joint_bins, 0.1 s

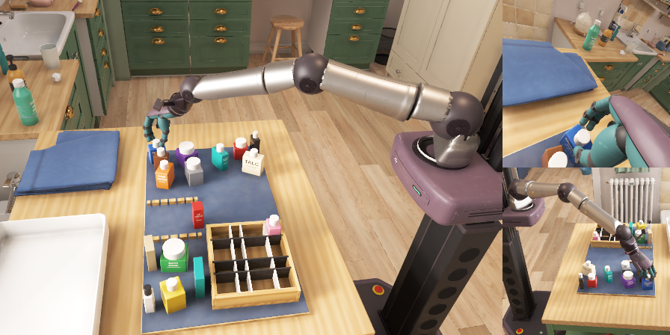R joints 26 83 -12 29 11 30 22, 772 -370 92, 16 14 -98, 66 -75 0, 32, tips 15 24 124, 24 70 125, 7 70 125, -10 40 66, -21 39 60. Torso joints 810. Base. Camera 707 745 872, -17 -76 -63, -98 17 6

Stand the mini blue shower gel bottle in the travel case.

128 129 128 127 128 128 128 29 128 131 128 128 125 128 128 126 128 128 128 128 128 128 128 128 128 128 128
